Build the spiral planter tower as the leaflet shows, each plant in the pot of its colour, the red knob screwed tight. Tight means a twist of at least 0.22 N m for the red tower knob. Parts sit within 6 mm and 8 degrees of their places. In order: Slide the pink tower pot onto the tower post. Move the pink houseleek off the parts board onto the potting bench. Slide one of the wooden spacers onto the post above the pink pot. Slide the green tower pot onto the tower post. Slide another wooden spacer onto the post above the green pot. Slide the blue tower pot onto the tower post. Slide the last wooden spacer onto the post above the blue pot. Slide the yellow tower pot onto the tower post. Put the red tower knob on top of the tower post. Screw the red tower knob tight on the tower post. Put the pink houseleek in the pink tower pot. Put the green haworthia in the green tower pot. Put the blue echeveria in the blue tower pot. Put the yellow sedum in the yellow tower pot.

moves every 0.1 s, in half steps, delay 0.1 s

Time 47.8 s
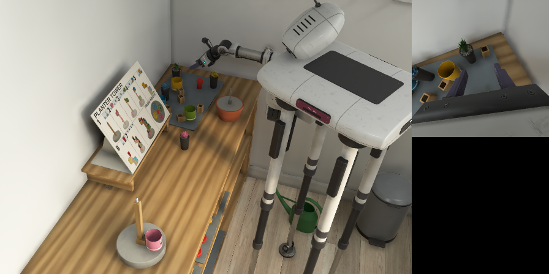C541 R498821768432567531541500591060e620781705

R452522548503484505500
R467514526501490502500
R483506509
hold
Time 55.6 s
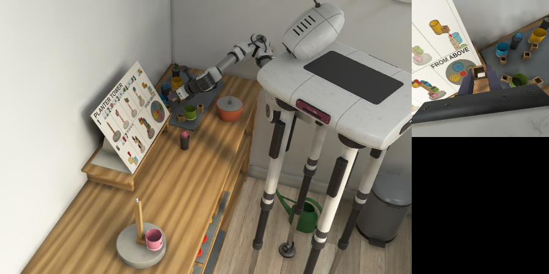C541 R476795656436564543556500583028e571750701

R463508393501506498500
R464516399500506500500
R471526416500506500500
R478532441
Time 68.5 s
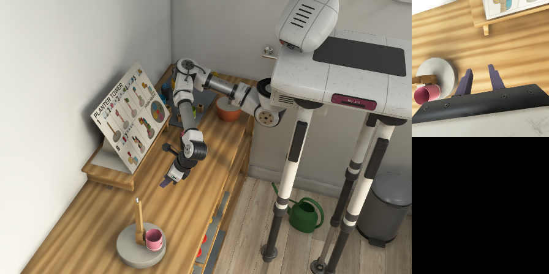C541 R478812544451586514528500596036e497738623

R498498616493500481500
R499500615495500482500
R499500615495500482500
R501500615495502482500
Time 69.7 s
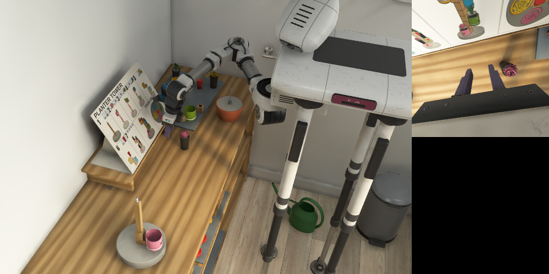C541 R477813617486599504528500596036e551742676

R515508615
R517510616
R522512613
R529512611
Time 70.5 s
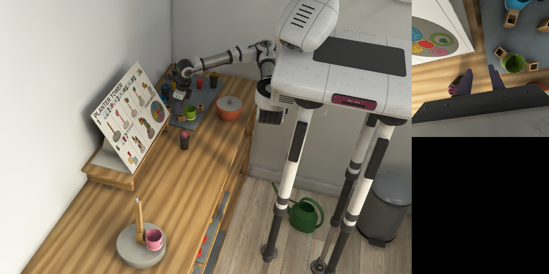C541 R486817664486599504528500596036e582748682

R544516555
R529510530
R513506512
hold
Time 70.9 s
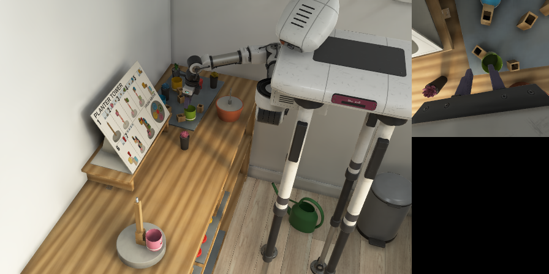C541 R495821677486599504529500596036e593750681

R500500500
hold
hold
R500516500
R498536499
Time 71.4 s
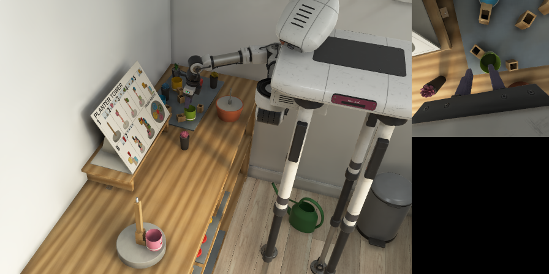C541 R495821677486599504528500596036e594750681

R499552498
R500556500
R500556500
R500554500e493536502
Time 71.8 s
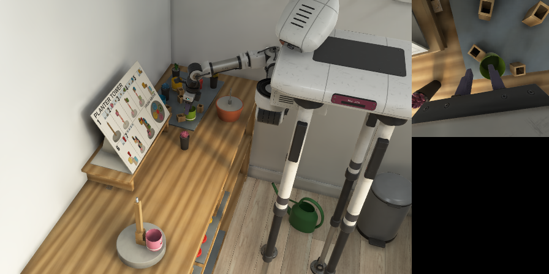C541 R495832677487599504528500596036e592755681

R500546500
R500536500
R500520500
hold
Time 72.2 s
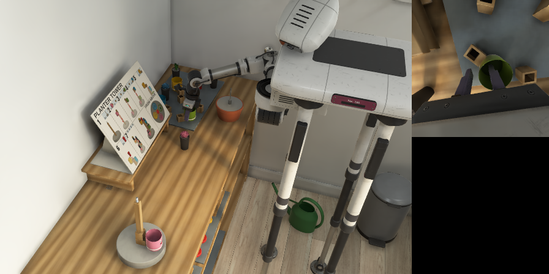C541 R495841677487599504528500596036e592761682

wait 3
R501500498498500499464
hold
R500500500
hold
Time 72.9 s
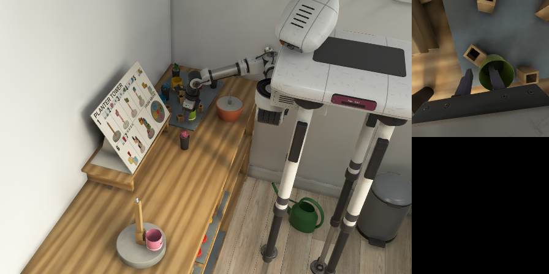C541 R495841677487599503529501596036e591762682

hold
hold
hold
hold
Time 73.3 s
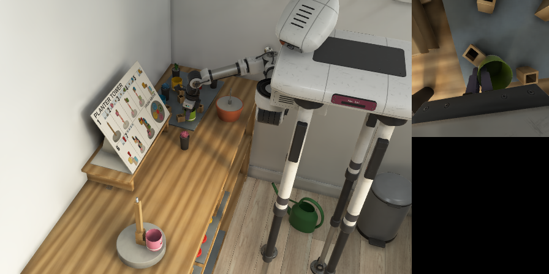C541 R495841677487599504529500596006e591761682

R502488501
R502466499
R506440493
R516424482
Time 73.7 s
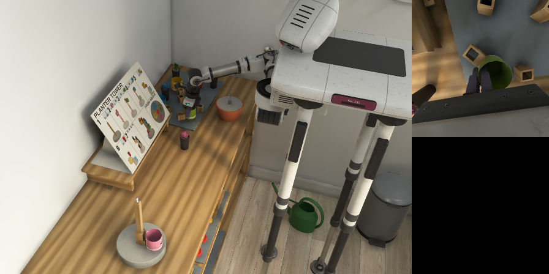C541 R496836677487599504529500596006e592760682

R524416468
R530416449
R523420432
R512426420500498500500
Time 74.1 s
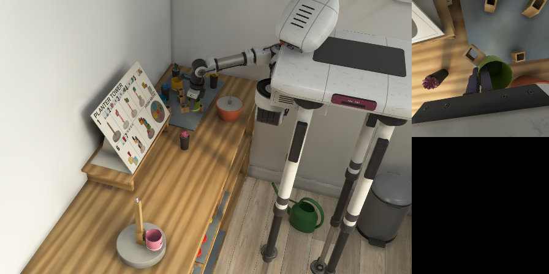C541 R501819668486599504529500596006e598750680

R496432411500492500500
R484440407499484498500
R477446403499478498500
R473450402498476499500
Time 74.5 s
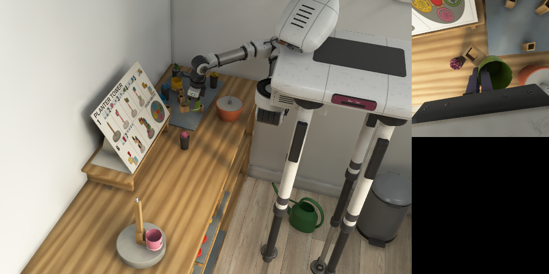C541 R500805650487599503521500598006e595741679

R469454401499476502500e432478503
R467458400500476500500e424482504
R470460399498474499500e418478496
R470460397498474499500e415472491
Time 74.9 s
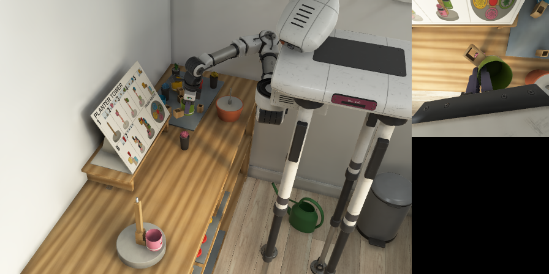C541 R495796629486599501504500600006e581735679

R470462397500476500500e410472486
R470464397500476500500
R473468396498476499500e400496478
R473468396498476501500e393510474
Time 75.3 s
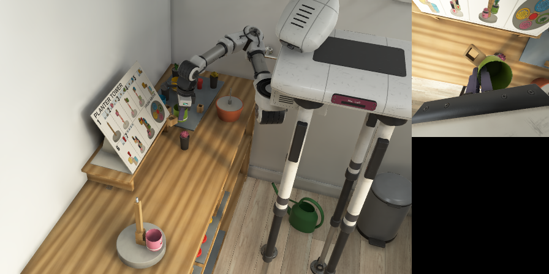C541 R489788607487599498485500599006e562729675

R471472395499476502500e393502466
R469474395500476500500
R470476393500476500500e393500445
R470478393499476502500e392518442
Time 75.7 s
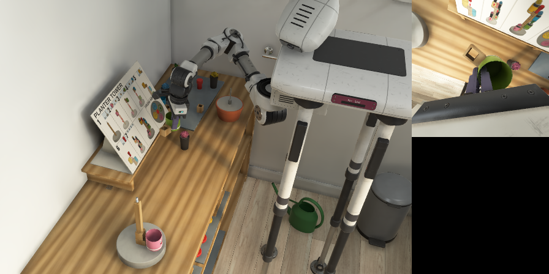C541 R484782585487599496469500595006e540728667

R467482394498476501500e401512435
R465484393500476500500
R465486393500476500500
R465486393499480502500
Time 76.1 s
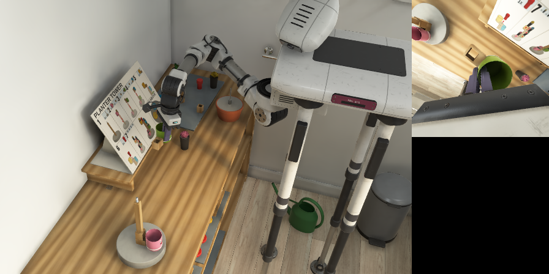C541 R478778562488599494452500588006e519729653

R463486395499484502500e433496411
R463484395e428520405
R463484395e435522403
R463486395
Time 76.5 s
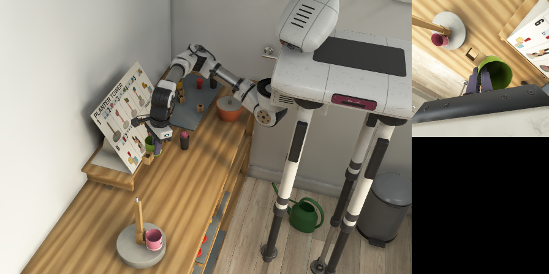C541 R471775540489599493444500583006e504729633

R464484397499498502500
R465482402
R471484416
R477488437
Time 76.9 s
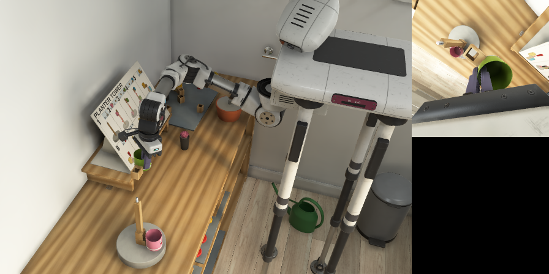C541 R464771518489599493444500583006e496729612

R486492462
R494496484
hold
hold
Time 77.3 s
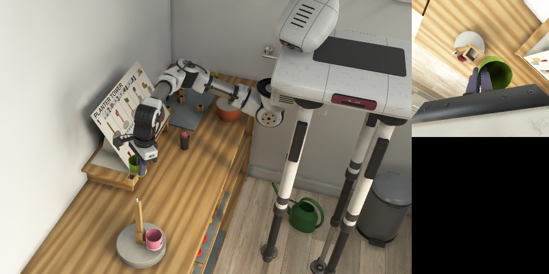C541 R462770511488599492444500583006e494728602

hold
hold
R509500478
R518500455500496500500
R522502442500494500500
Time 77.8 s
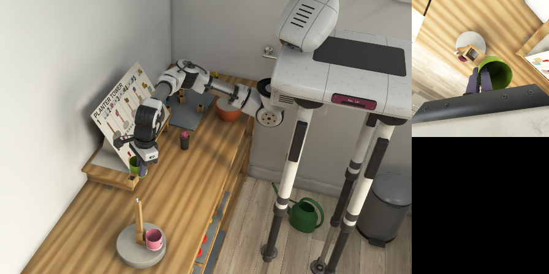C541 R463770508488599492443500582006e494728601

R521506446
R515516465500498500500
R507528483
R501534496
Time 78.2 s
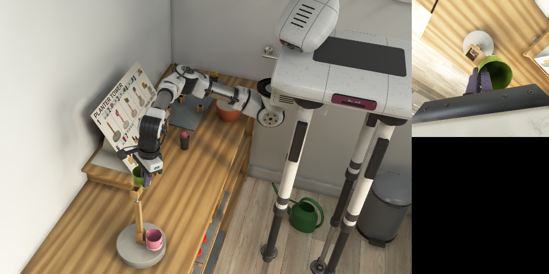C541 R467772499489599492441500581006e494729592

R500534500
R500534500
R500530500
R500520500
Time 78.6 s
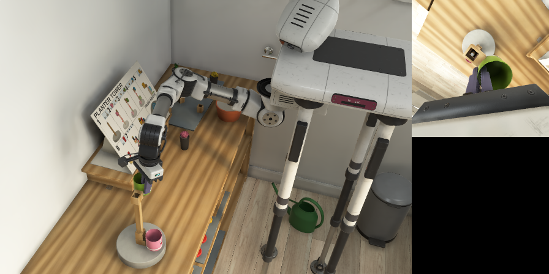C541 R468780499489599492441500581006e493732592

hold
hold
hold
hold
R498518501
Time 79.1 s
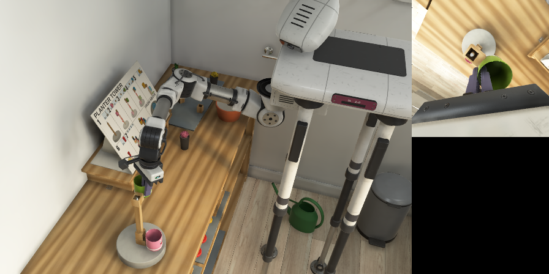C541 R468781499489599492441500581006e492733592

R498540501
R499560502500500500500
R499570502
R498574501
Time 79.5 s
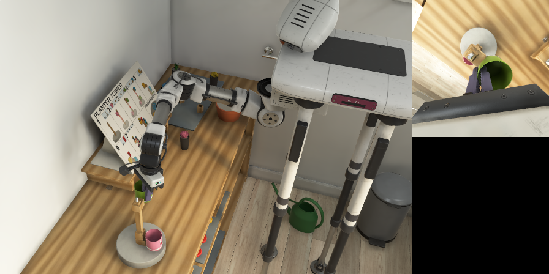C541 R468790499489599492441500581006e491736593

R498574501
R499576502
R499574502
R500568500
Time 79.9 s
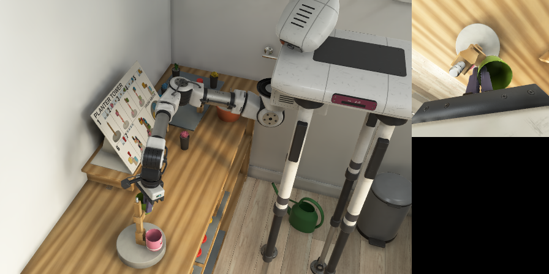C541 R467805499489599492441500581006e490743594

R500560500
R500546500
R499532502
R500516500
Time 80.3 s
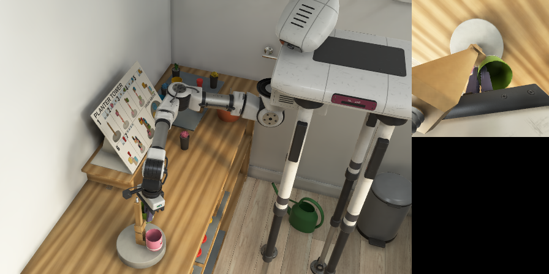C541 R467817499489599492441500581006e489749593

hold
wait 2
R500500500500500500540
hold
hold
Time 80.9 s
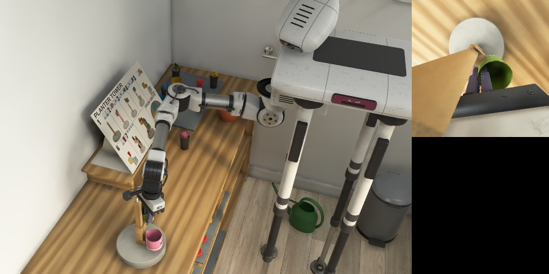C541 R467818499489599492441500581006e489750593

hold
hold
hold
hold
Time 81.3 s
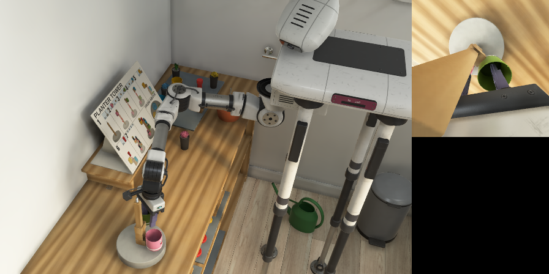C541 R467818499489599492441500581046e489750593

hold
R501488502
R503466503
R505444506
R507430506500502500500
R506426521499508502500e508466523
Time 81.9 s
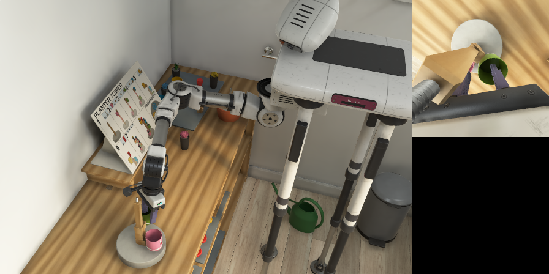C541 R468812499489599491441500581046e489747594

R506426542497516503500
R503436568496526505500
R502452590498534506500
R502470605498538506500
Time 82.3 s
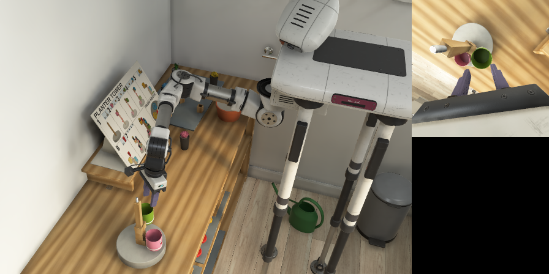C541 R469797508485599491450500587046e491739603

R502482611498538508500
R501488613498538508500
R503490614498538506500
R506494612500538506500
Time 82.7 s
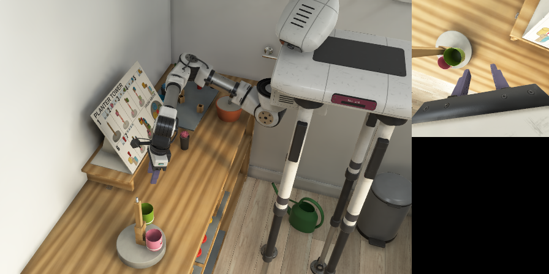C541 R469792530478597494476500597046e498732623

R506496612500538508500e554488583
R505498614502538509500e557496582
R507500615502536507500e552526583
R509502616502536507500e556528577
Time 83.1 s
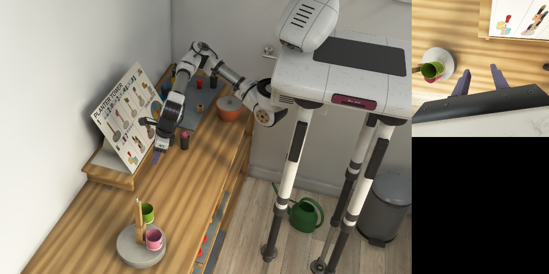C541 R469791554471596500503501600046e509730642

R509504616502538507500e564514572
R511504616504538507500
R513506615504538507500
R513508615504538507500
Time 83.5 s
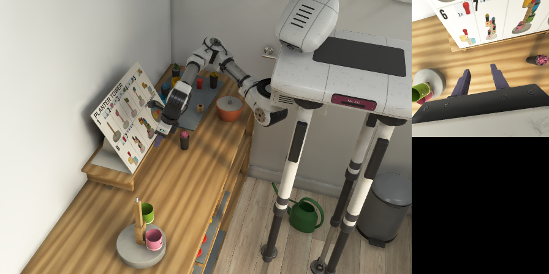C541 R470791579467594510530500596046e523733658

R513510615505538506500
R515512615505538506500
R518512614507538506500
R518512614507538506500
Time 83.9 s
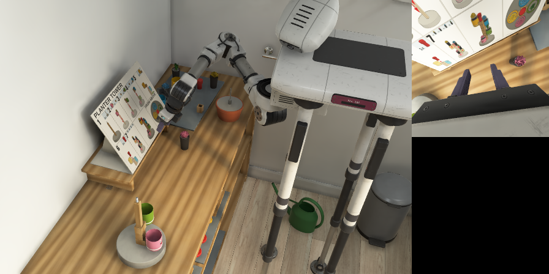C541 R473793603467592521555500584046e539733668

R520514613507538506500
R524518614507538506500
R525518612509538505500
R527520612509538505500
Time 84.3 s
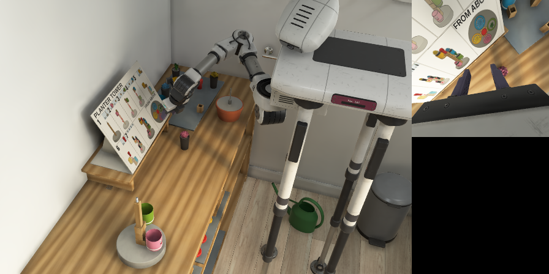C541 R476796627470589534575501566046e554734675

R527522611507536504500
R532524610507536504500
R534526608510538503500
R537528605510538501500
